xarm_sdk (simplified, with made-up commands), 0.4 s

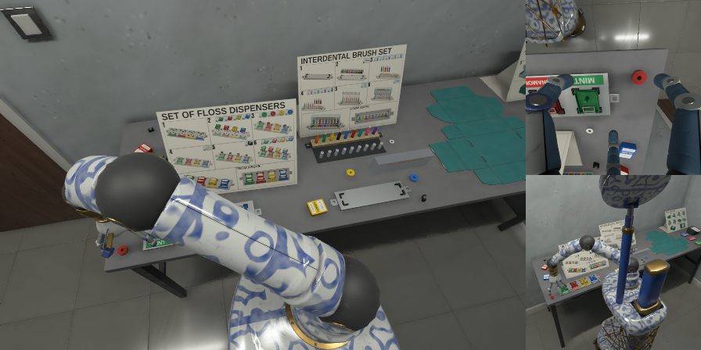R 345 468 70, 0 1 -100, 52 86 1, 127, tips 0 -70 147, 62 36 147, -62 36 147. Base. Head -10 57. Camera 10 139 800, 54 -10 -83, -17 -98 0
arm.set_servo_cartesian([344.8, 468.3, 70.3, 179.5, -0.3, 149.0])
arm.set_gripper_position(757)
arm.move_thumb(0.0, -70.4, 146.9)
arm.move_index(61.8, 35.9, 147.1)
arm.move_middle(-62.3, 36.1, 147.4)
base.move(0.0, 0.0, 0.0)
head.move(-10.0, 56.6)

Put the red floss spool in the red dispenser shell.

arm.set_servo_cartesian([338.8, 482.0, 64.9, 179.6, -0.3, 146.6])
arm.set_gripper_position(586)
arm.move_thumb(0.0, -60.6, 146.3)
arm.move_index(45.5, 26.6, 146.4)
arm.move_middle(-47.2, 27.2, 146.8)
